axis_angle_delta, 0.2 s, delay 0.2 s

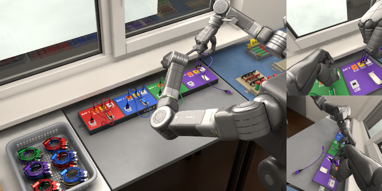R 585 -81 162, -21 0 -98, -1 100 0, 3, tips 19 34 107, 18 58 108, 7 45 63, -10 43 56, -22 42 51. L 639 43 106, 12 -41 -90, -99 1 -14, 6, tips 17 -32 106, 18 -63 108, 6 -44 74, -10 -40 66, -21 -39 60. Base. Camera -456 890 1160, 64 -39 -67, -52 -86 0

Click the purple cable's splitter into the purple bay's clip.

right position: 0.0 0.2 -0.3; rotation: 0.01 0.08 1.00 1.5; gripper: 0.0; thumb: 0.1 0.7 -0.3; index: 0.1 -0.8 -0.5; middle: 0.0 0.0 0.0; ring: 0.0 -0.1 0.0; little: 0.1 -0.1 0.1
left position: 0.0 0.0 0.0; gripper: 0.6; thumb: 0.0 0.0 0.0; index: 0.0 0.0 0.0; middle: 0.0 0.0 -0.1; ring: 0.0 0.0 -0.1; little: 0.0 0.0 0.0
base: 0.0 0.0 0.0
